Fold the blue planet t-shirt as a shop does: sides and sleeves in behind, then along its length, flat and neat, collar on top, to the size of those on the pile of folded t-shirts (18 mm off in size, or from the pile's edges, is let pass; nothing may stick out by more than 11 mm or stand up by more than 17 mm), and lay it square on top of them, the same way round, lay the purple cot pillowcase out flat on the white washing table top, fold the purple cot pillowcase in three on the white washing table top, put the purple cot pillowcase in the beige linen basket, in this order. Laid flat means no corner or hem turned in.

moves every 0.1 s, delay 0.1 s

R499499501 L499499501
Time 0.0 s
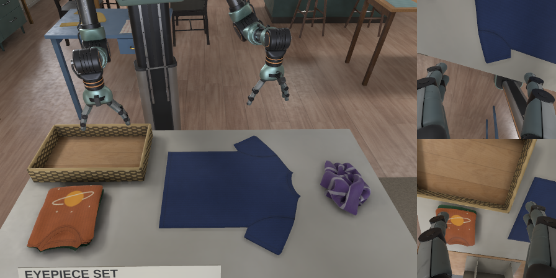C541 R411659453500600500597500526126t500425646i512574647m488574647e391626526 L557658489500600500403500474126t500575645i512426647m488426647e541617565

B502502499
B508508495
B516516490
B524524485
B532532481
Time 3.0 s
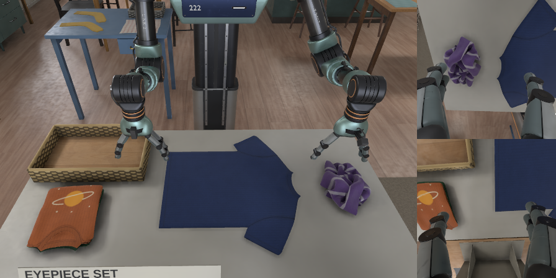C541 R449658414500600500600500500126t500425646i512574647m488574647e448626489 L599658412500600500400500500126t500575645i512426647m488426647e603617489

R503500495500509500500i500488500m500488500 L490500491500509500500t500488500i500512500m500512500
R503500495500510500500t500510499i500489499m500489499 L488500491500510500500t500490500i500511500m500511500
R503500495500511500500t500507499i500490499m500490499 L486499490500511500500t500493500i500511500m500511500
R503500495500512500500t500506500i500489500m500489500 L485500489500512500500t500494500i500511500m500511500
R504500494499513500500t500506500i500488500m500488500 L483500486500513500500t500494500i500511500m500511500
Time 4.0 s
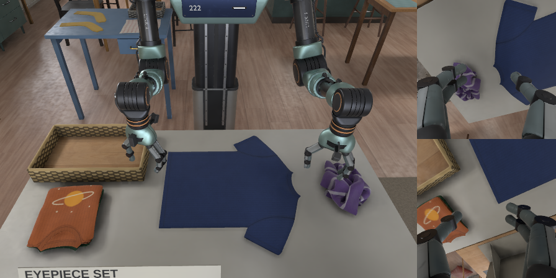C541 R453659406500600500591500459072t500450646i512539647m488539647e453624483 L584659398499600500409499541073t500550646i512460647m488460647e584620476

R507500490500516500500t500509500i500495500m500495500 L476501480499516500500t500491500i500505500m500505500
R507500490500517500500t500509500i500497500m500497500 L476500480499517500500t500492500i500504500m500504500
R507501489500517500500t500501500i500499500m500499500 L476501480500517500500t500490500
R507501490499517500500t500508499i500492499m500492499 L476500479500517500500t500494499i500507499m500507499
R507500490499517500500t500503500i500499500m500499500 L477501480499517500500i500501500m500501500
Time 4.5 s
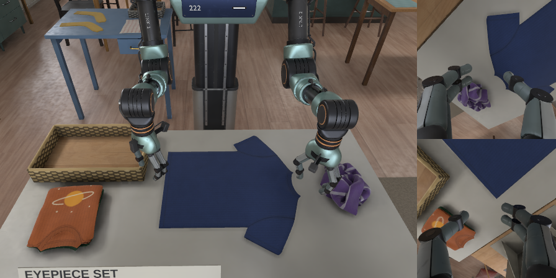C541 R457660400500600500575501434056t500460646i512533647m488533647e457622478 L572660387500600501425499566052t500537646i512468647m488468647e572617466

R507500490499517500500t500505500 L477500480499517500500t500493499i500504499m500504499
R506500490500517500500t500505500i500498500m500498500 L478500482499517500500t500498500i500498500m500498500
R506500491500516500500t500503500i500501500m500501500 L479500482500516500500i500498500m500498500
R506500492500516500500 L481501484500516500500
R505500493499516500500 L483500485499516500500
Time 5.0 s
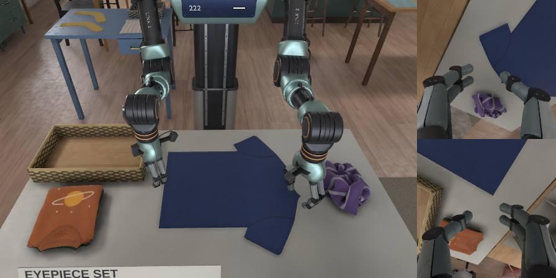C541 R460661395500600500552500415046t500467645i512530646m488530646e459620473 L561661376500600501448499585046t500532645i512470646m488470646e563611457

R504500494499516500500 L485500488499516500500
R504500495500515500500 L487499489500515500500
R504499495500515499500 L488499491500515500500
R503500496500514499500 L490499492499514500500
R502499497499513500500 L492500494499513500500
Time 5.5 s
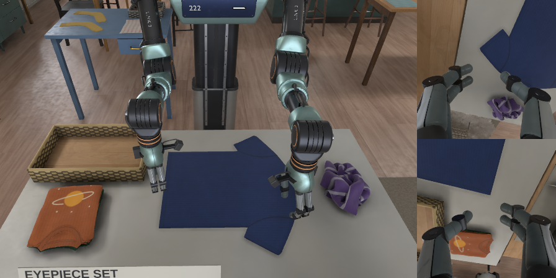C541 R463661391500600500527500404047t500467645i512531646m488531646e460618470 L554661370500600500473500596047t500533645i512469647m488469647e559605450

R502499498499512500500 L494499496500512500500
R502499499500511500500 L496499498500511500500
R501499500500511500500 L497499499500511500500
R500499501500509500500 L498499499500510500500
R500499501500508500500 L499498500500508500500
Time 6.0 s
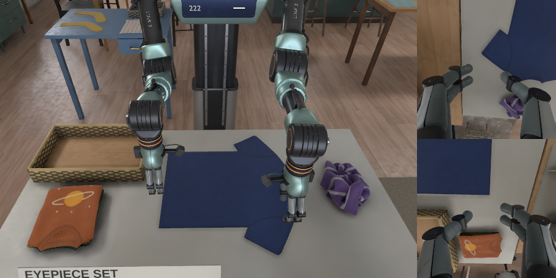C541 R463661390500600500506500400047t500467645i512531646m488531646e461618469 L551661368500600500494500600047t500533645i512469647m488469647e557602447

R500499501500505500500
L500499502499502500500
hold
L500499502500500500500
hold
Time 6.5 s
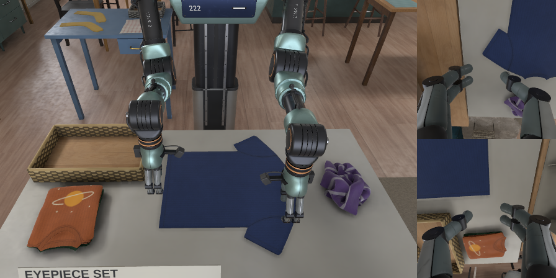C541 R463661390500600500501500400047t500467645i512531646m488531646e461618469 L551661367500600500500500600047t500533645i512469647m488469647e557602447

L500499501
hold
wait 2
L500498502
R500498502 L500498503
L500498503
